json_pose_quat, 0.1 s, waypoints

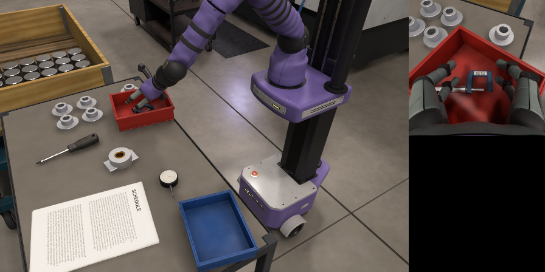R 620 -163 894, 32 -62 -71, -89 -46 0, 73, tips 18 -45 147, 18 43 147, -18 44 147, -18 -44 147. Camera 908 806 1555, -38 -66 -65, -86 50 0
{"arm": {"position": [0.620, -0.163, 0.894], "rotation": [0.197, 0.791, -0.482, 0.322], "gripper": 0.073, "thumb": [0.018, -0.045, 0.147], "index": [0.018, 0.043, 0.147], "middle": [-0.018, 0.044, 0.147], "ring": [-0.018, -0.044, 0.147]}}

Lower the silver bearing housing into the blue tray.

{"arm": {"position": [0.623, -0.156, 0.912], "rotation": [0.187, 0.805, -0.458, 0.328], "gripper": 0.085, "thumb": [0.018, -0.051, 0.146], "index": [0.018, 0.050, 0.146], "middle": [-0.018, 0.050, 0.147], "ring": [-0.018, -0.051, 0.147]}}
